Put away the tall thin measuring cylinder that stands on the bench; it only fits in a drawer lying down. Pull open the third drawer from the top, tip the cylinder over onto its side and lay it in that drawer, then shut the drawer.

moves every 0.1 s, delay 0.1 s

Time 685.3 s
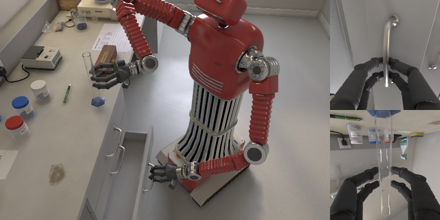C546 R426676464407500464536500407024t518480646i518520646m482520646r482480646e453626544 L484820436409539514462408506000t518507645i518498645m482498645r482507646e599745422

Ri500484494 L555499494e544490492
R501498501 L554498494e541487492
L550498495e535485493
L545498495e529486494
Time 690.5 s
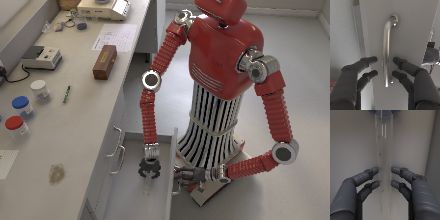C546 R478821439492599507599509489028t519479646i518522646m482522646r482479646e482715502 L517820432409538514462408506034t518525647i518475646m482475647r482525647e626736417

Rt500499500i500501500m500501500r500499500
Rt500497500i500502500m500502500r500497500
Rt500493500i500507500m500507500r500492500
Rt500492500i500508500m500508500
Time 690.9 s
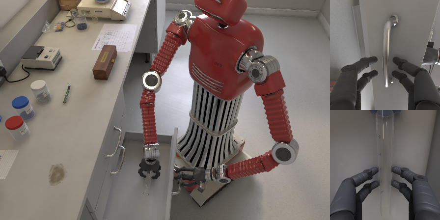C546 R478821439492599507599509489034t519475646i518525646m482524646r482475646e482715502 L517819432409538514462408506034t518525647i518475646m482475647r482525647e626736417

Rt500494501r500494501
Rm500503501
hold
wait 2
R500493500
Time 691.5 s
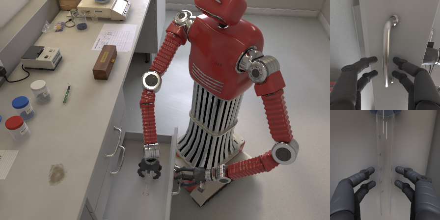C546 R478821439492599507599509489046t519469647i518531646m482531647r482469647e482715503 L517819432409538514462408506034t518525647i518475646m482475647r482525647e626736417

R500485499
R499472496
R500461493
R499454489
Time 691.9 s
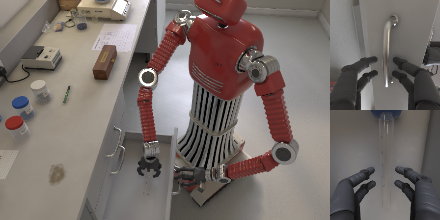C546 R477812437491599506599509489046t519469647i518531646m482531647r482469647e476709503 L517819432409538514462408506034t518525647i518475646m482475647r482525647e626736417

R499451486e488470494
R497452484e493471492 L497499501
R497452482e497473491 L492499501
R497452481e501476491 L484498502
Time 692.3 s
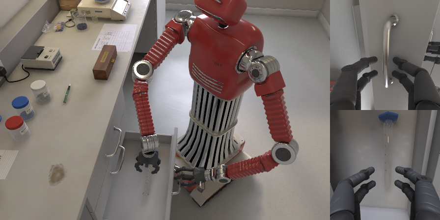C546 R476795432491599506599509489046t519469647i518531646m482531647r482469647e472699501 L516820432409538514462408506034t518525647i518475646m482475647r482525647e626736417

R497452480e504477490 L477498503
R497455482e505479490 L466498504
R497459483e506481491 L457499505t500504501
R498468488 L451499506
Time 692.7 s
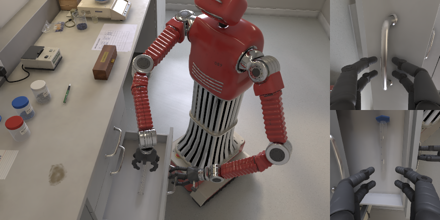C546 R475776424492599507599509489046t519469647i518531646m482531647r482469647e473690497 L507819433408538514463407506031t518522646i518475646m482475647r482525647e621739418

R500480492 L449498506t500504501
R500490497 L450498506t500505501
L449498506
L450498506
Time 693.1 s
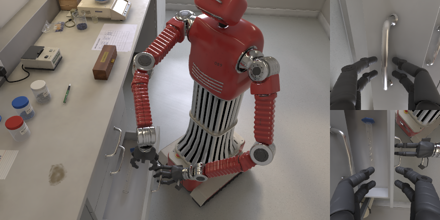C546 R475769421492599507599509489046t519469647i518531646m482531647r482469647e475685495 L487820435408538514463407506032t518523646i518475646m482475647r482525647e605744421

L448497507t500505502
L448497507
L450498506
L452498506t500506502
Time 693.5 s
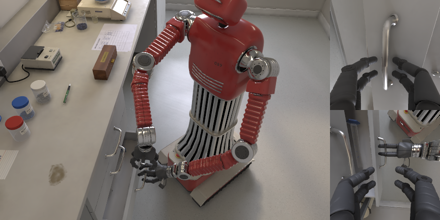C546 R475769421492599507599509489046t519469647i518531646m482531647r482469647e475685495 L466820438408538514463407505033t519524646i518475646m482475647r482525647e586745425

L454498506
L462497505t500505501
L469497504
L477498503
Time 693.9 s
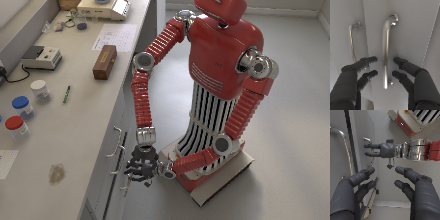C546 R474769421492599507599509489046t519469647i518531646m482531647r482469647e475685495 L449820440408538514463407506036t519527647i518475646m482475647r482525647e566742431

L483498502t500502500
L489499501t500499500
L493499501t500497499
Lt500497499
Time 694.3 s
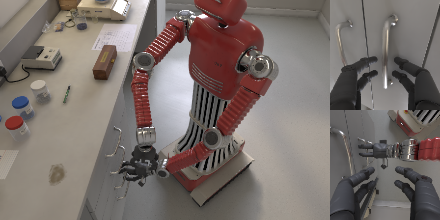C546 R475769421492599507599509489046t519469647i518531646m482531647r482469647e475685495 L443820440409538514463407506036t518527647i518475646m482475647r482525647e556740436

Lt500499500
hold
hold
L507498501
L517496500t500504501i500498500m500498500r500502500
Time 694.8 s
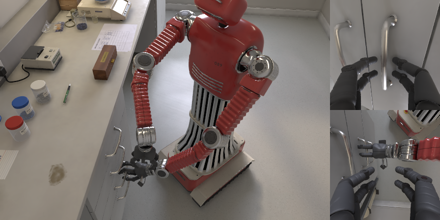C546 R475769421492599507599509489046t519469647i518531646m482531647r482469647e475685495 L442819440408538514463407506032t518523646i518475646m482475647r482525647e555739437

L531494496t500507501i500495500m500494500r500506500e545511474
L542490494t500509500i500491500m500491500r500509500e558512473
L550488493t500510500i500489500m500489500r500511500e564510476
L550487494t500511500i500488500m500489500r500511500e561506482
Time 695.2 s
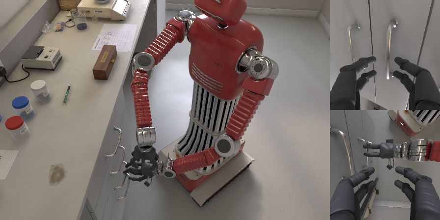C546 R475769421492599507599509489046t519469647i518531646m482531647r482469647e474686496 L453818439409539514462408506044t518530647i518470646m482470647r482530647e571743428

L543490495t500509500i500490500m500490500r500510500e549503488
L528493497
L514496499
hold
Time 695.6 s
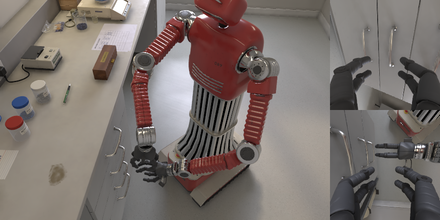C546 R475769421492599507599509489046t519469647i518531646m482531647r482469647e475685495 L470814436409538514462408506067t518542647i518458647m482459647r482541647e592745423

hold
hold
hold
hold
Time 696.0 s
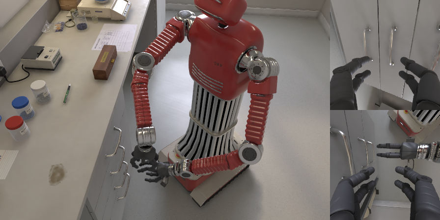C546 R475769421492599507599509489046t519469647i518531646m482531647r482469647e475685495 L471814436409538514462408506069t518542647i518457646m482457647r482543647e593745422

hold
hold
hold
hold
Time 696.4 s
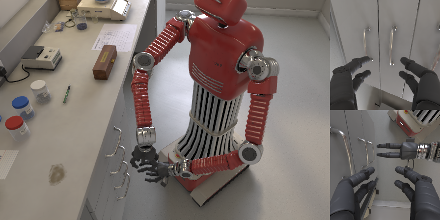C546 R475769421492599507599509489046t519469647i518531646m482531647r482469647e475685496 L471814436409538514462408506069t518542647i518457646m482457647r482543647e593745422

hold
hold
hold
hold
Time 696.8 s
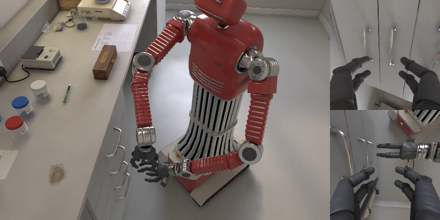C546 R475769421492599507599509489046t519469647i518531646m482531647r482469647e475685496 L471814436409538514462408506069t518542647i518457646m482457647r482543647e593745422

done
